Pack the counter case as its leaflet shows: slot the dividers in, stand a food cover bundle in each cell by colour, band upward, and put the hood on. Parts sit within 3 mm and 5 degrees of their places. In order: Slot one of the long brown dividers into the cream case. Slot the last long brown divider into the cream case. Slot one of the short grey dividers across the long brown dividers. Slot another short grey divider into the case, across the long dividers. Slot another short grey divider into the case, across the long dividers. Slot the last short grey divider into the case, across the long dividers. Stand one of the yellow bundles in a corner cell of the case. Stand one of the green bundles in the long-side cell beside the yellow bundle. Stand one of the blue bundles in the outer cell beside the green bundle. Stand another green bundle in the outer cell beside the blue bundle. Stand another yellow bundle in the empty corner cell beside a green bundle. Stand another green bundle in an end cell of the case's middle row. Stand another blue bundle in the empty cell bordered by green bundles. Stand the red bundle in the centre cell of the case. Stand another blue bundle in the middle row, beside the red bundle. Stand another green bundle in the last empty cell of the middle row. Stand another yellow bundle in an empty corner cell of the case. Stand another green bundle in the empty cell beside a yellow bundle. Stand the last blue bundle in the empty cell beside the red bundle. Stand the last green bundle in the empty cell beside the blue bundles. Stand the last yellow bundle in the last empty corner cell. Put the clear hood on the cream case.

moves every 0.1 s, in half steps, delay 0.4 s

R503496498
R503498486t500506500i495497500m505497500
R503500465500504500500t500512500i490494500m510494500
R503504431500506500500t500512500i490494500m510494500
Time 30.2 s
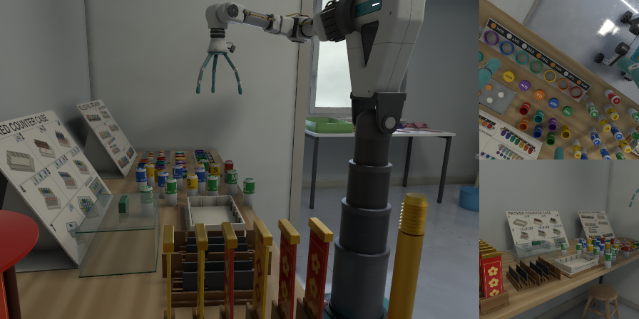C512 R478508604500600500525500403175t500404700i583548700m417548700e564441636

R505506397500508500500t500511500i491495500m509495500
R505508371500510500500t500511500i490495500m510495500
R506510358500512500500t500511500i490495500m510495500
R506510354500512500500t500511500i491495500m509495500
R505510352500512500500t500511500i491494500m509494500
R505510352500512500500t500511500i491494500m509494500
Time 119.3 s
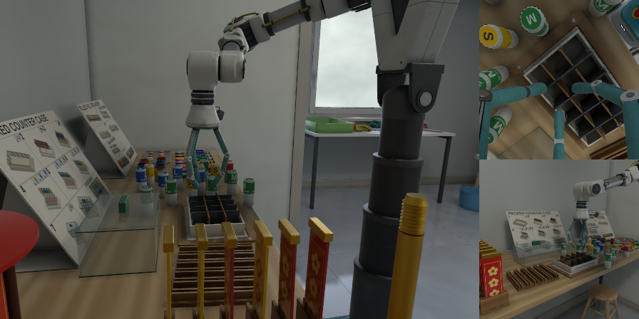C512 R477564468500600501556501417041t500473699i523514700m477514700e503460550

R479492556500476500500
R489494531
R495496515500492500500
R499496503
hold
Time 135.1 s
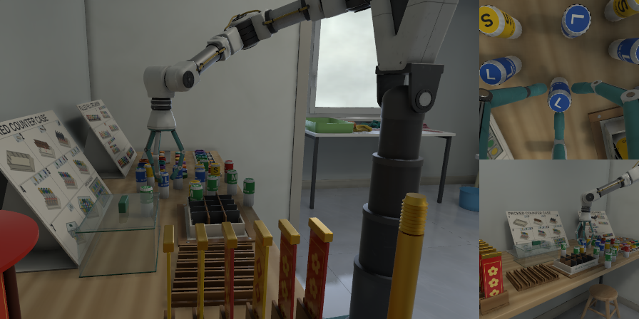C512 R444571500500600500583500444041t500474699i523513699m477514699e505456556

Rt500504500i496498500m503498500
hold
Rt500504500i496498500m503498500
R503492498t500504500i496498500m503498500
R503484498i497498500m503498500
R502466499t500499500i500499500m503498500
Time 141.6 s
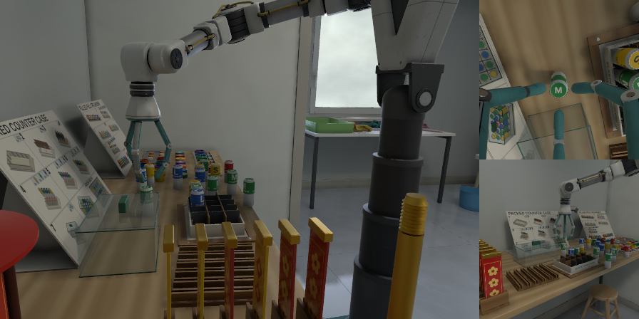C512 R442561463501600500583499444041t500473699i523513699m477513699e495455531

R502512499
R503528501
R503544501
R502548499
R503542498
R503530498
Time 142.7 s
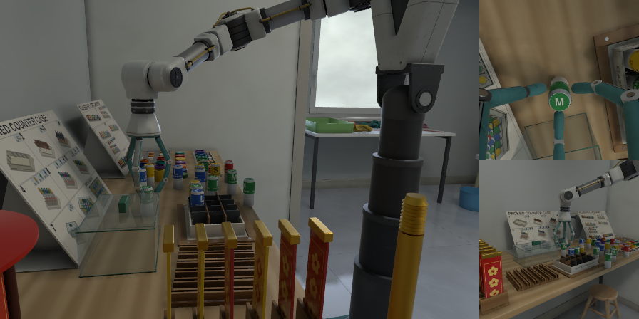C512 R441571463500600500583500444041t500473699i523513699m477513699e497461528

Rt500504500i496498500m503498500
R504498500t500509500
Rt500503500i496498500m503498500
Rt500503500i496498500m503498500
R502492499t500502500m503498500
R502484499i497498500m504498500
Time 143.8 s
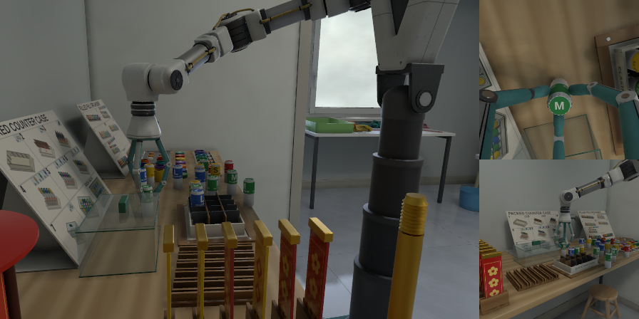C512 R441571463500600500583500444030t500480699i518511700m481511700e497462527

R559396469t500510497i480491493m520491493
R589424453m520492493
R608454445i480492493m521492493
R619478438
R620490435
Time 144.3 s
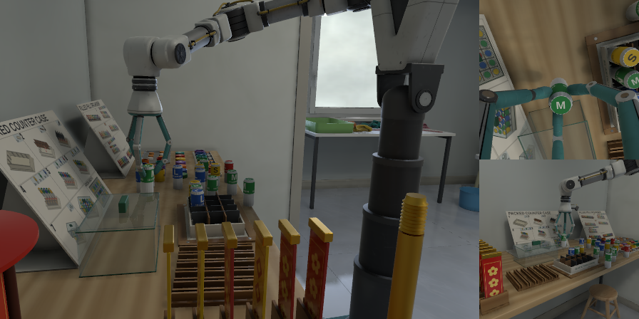C512 R444555462499600499583500444026t500483697i518509699m480509699e495453532

R613496439m520493494
R599500446
R578502459t500509498i479493493m521494493
R557506471e499506487
R534504483
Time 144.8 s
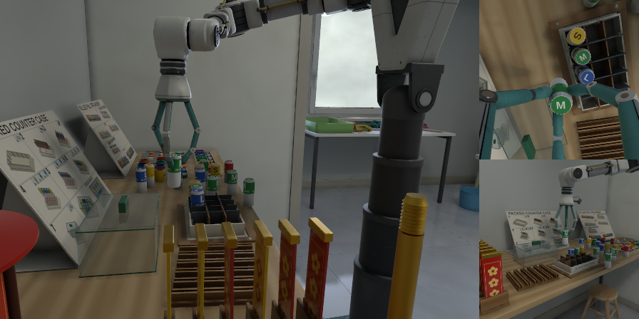C512 R464547451499600500583500444026t500483697i518509699m481509699e495450535

R518502491
hold
hold
hold
R500518500498500497500t500508498i479494493m521495493
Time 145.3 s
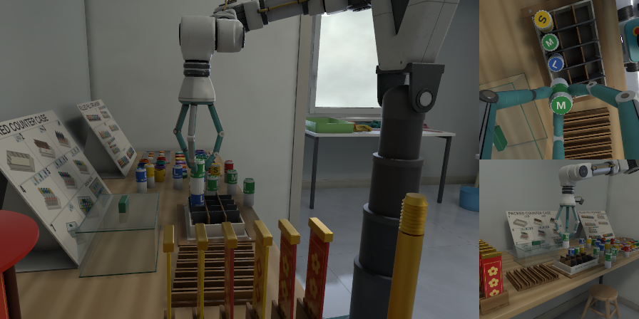C512 R477548444500600500583500444026t500483698i518510699m481510699e495452531

R499540503496500493500t500507498i480495493
R499564503t500506499m520495494
R499576503t500505499i481494494m519495494
R502582499i481495494
R502580499t500504498
R502570499
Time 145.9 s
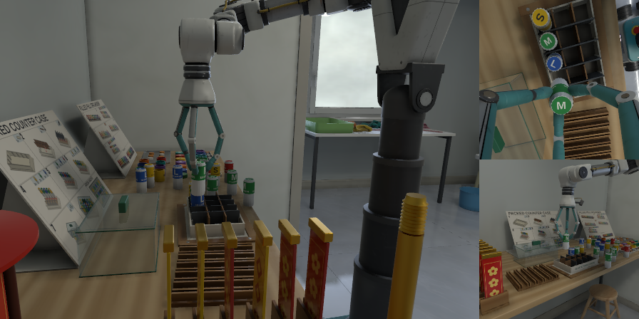C512 R478550444501600499583498444026t500483698i517510699m481510699e495453531

R502554499t500504499m519496494
R503532498
hold
Rt500503499
Ri481496494
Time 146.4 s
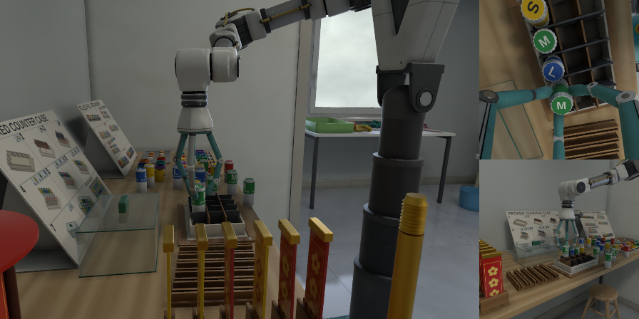C512 R477566444503600498582496444027t500483698i518510699m481510699e497462529

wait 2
R503502501t500502500i490498498m510498498
Rt500500501i500500501m500500501
Rt500499500i501500500m499500500
Rt500498500i501501500m499501500
R502494499t500498499i501501499m499501499
R502484499t500497500i502501500m498502500
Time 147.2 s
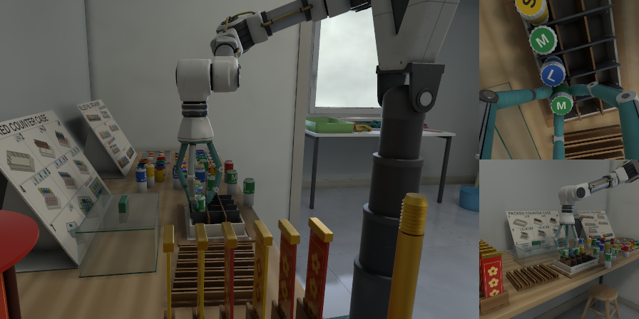C512 R477570444503600498583496444027t500483698i518511699m481511699e498464528

R502464499t500497500i503502500m497502500e492478503
R502444499t500496501m499501500
R501412502t500496501i502501500
R503390512t500496501
R505406549
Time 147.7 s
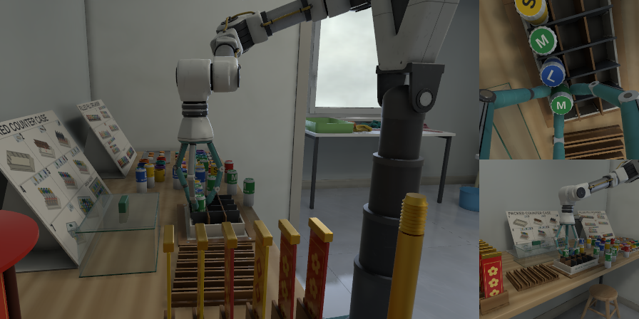C512 R477569444503600498582496444034t500479698i520512699m478512699e498464528

R507440593
R508476628503500501500t500499500e529470616
R509490644e541476623
R508496647m499500500e549474625
R511498647e558476624
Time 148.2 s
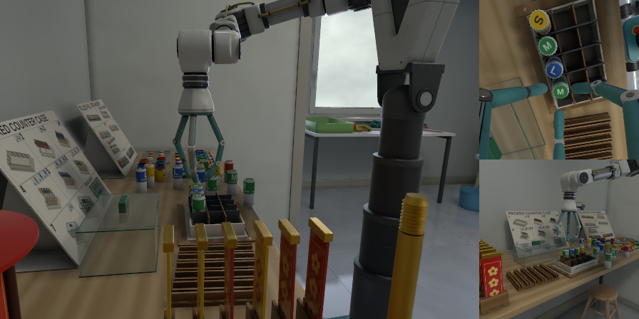C512 R477553448502600498583497444040t500474699i523513700m477513699e496455534

R508498647
R510496646501500502500
R508496647
R511498647
R511498647503500501500
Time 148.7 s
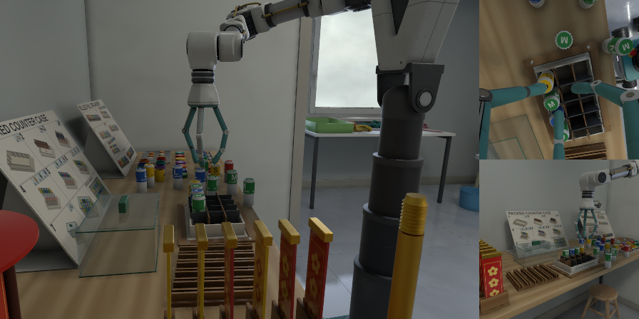C512 R478552476502600498583497444041t500473699i523513700m476513699e504450557

R510498648
R510498646504500502500e592472584
R509502644e591472575
R508522621e571480555
R507542593501500502500
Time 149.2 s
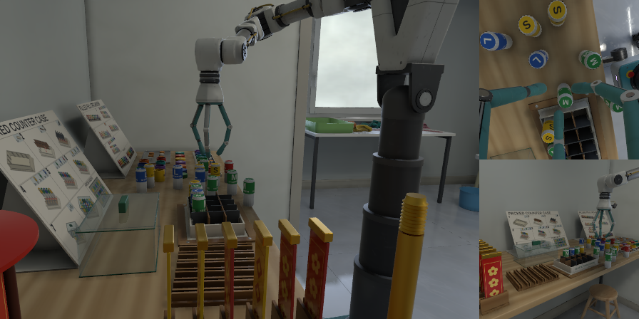C512 R480551506501600499583498444041t500473699i523513700m476513699e519446579

R505554556
R504548528
R502532511
hold
R503504498
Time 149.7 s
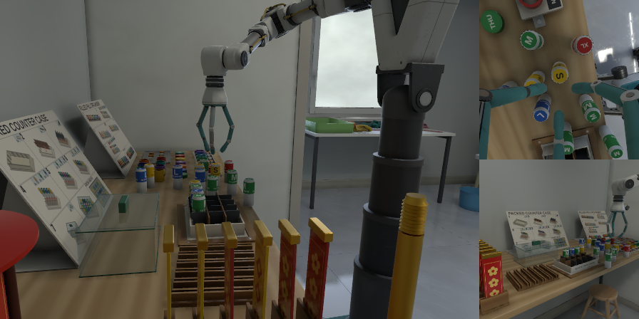C512 R481555531500600499583500444041t500473699i523513700m476513699e535442593

hold
hold
hold
R504506502
R503514505
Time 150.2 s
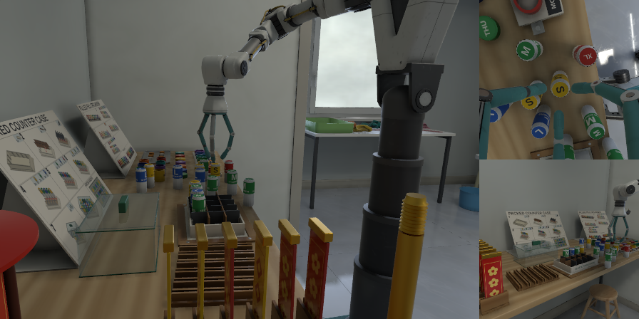C512 R481561533500600500583500444041t500473699i523513700m476513699e535443593

R504528507
R502538503
R503548501
R504552500
R503538498
hold
